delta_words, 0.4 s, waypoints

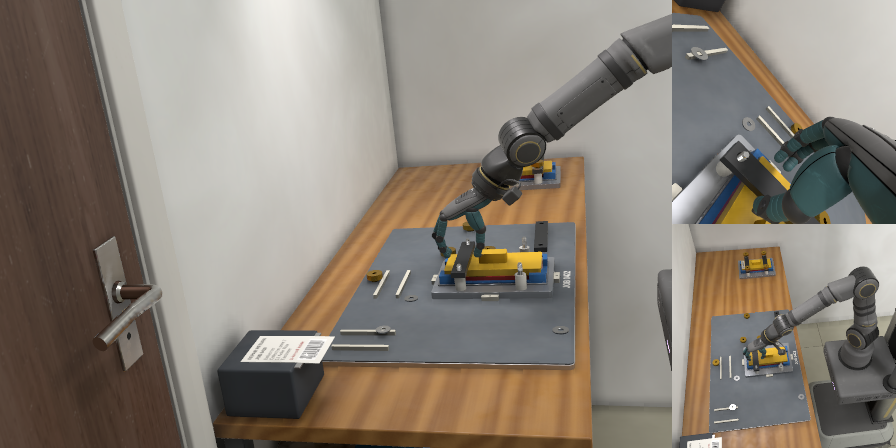R 147 500 1284, -2 100 6, -95 -4 30, 38, tips 13 12 105, 18 63 106, 3 63 106. Base. Camera 1338, -4 31 95, 99 14 0

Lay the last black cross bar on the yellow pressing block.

R right 112 up 3 away 127 tipnear 2 ccw 2 tipright 1 close 3t500503500i500500500m500499500 B500500500
